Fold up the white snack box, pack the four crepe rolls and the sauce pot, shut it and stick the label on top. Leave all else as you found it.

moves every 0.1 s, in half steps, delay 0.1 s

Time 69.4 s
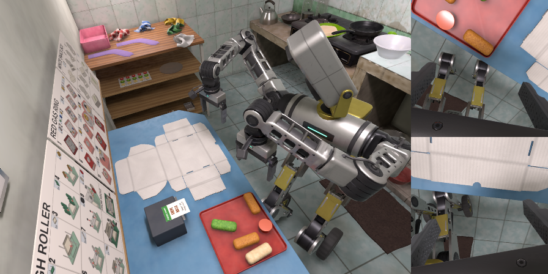C543 R494666462500600500433500574110e532614524 L526655379500600500433500574110e583628344

hold
R500494500 L500494500
R500480500e500482500 L500480500e500482500
R500464500e500464500 L500464500e500464500
R500456500e500456500 L500458500e500456500
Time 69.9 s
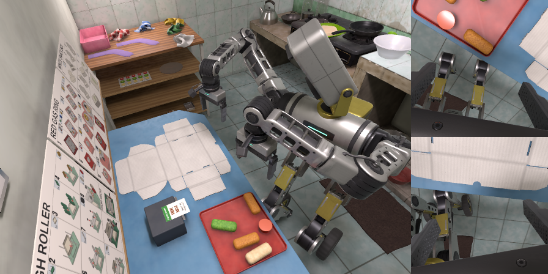C543 R494662463500600500433500574110e532610524 L526651379500600500433500574110e583624344

R500460500e500458500 L500460500e500460500
R500470500e498464501 L500470500e501466497
R500486500 L500486500
hold
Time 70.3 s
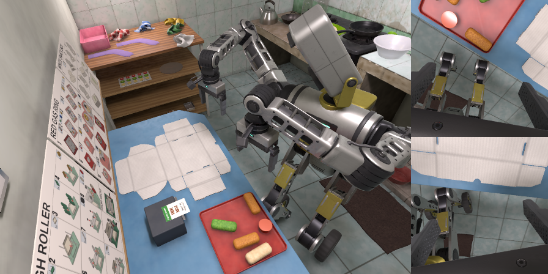C543 R494656462500600500433500574110e532603524 L526644379500600500433500574110e583617344

hold
hold
hold
hold
B495500496
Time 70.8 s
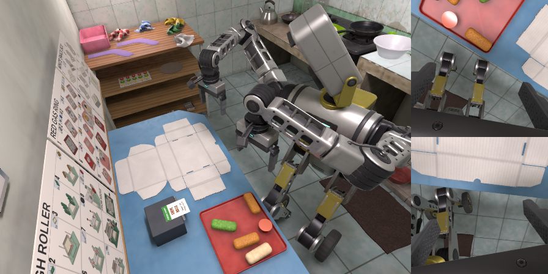C543 R494655463500600500433500574110e532603524 L526644379500600500433500574110e583617344

B484500489
B472500481
B461501474
B452502468
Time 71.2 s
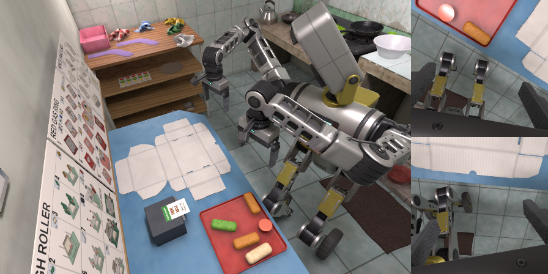C543 R504656476500600500437500578110e545603535 L531644390500600500437500578110e586617353

B444502463
R504498502 L501498502 B439502459
B436502457
B436503456
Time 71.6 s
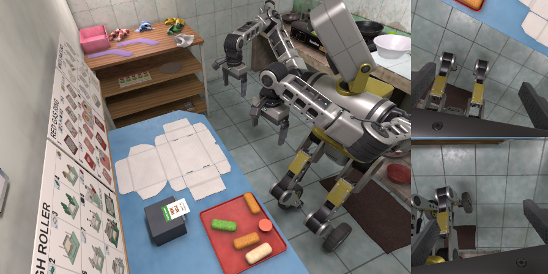C543 R530655505500600500447500585110e578603559 L546644417500600500447500585110e597617373

R500500500 B438503457
B442502460
B448502465
B456501471
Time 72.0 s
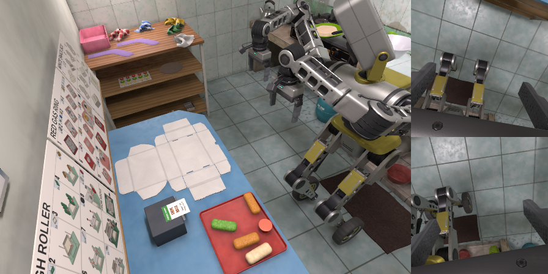C543 R559655530500600500458500591110e613604577 L565644441500600500458500591110e609617390

R498500497 B466501477
B478500484
L498502497 B490500492
L498502497 B499500495
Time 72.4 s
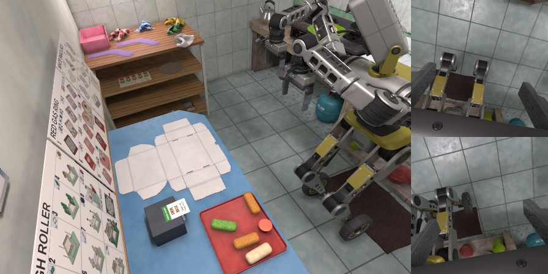C543 R572655539500600500463500593110e629604584 L573644450500600500463500593110e615617397

B505500490
B509500480
L499500503 B512500470
B515499461
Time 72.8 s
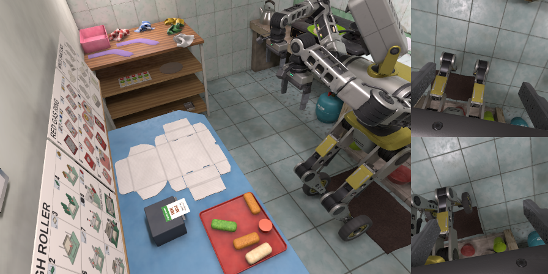C543 R572655542500600500467500594110e631603585 L570644452500600500467500594110e607617399

B518499452
B521499444
R501500502 B524499438
B526498432
